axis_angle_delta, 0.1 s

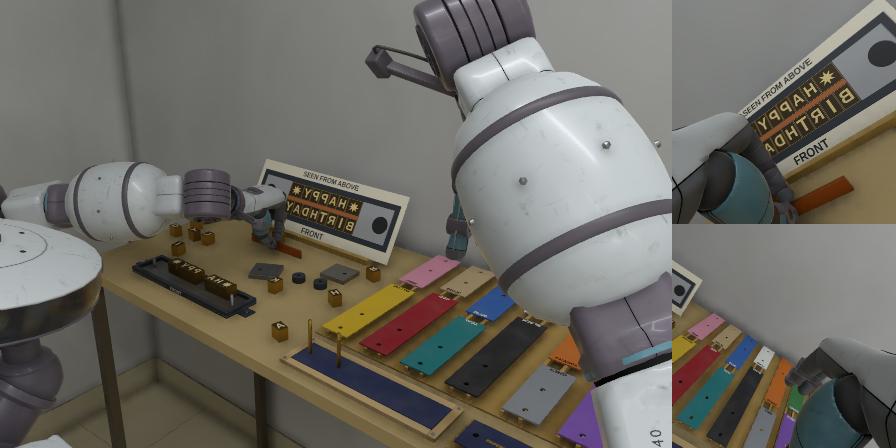R 651 -320 286, 0 0 -100, 100 0 0, 119, tips 21 -14 152, 30 130 154, 6 130 155. L 879 265 27, 39 18 -91, -89 -18 -41, 0, tips 21 -47 153, 25 -68 155, 9 -54 91. Base. Camera 25 -616 562, 71 59 -38, 64 -77 1

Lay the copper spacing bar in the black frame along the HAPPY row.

right position: 0.0 0.0 0.0
left position: 0.0 0.0 0.6; thumb: 0.1 -1.1 -0.4; index: 0.2 1.0 -0.4; middle: 0.0 0.0 -0.4
base: 0.0 0.0 0.0
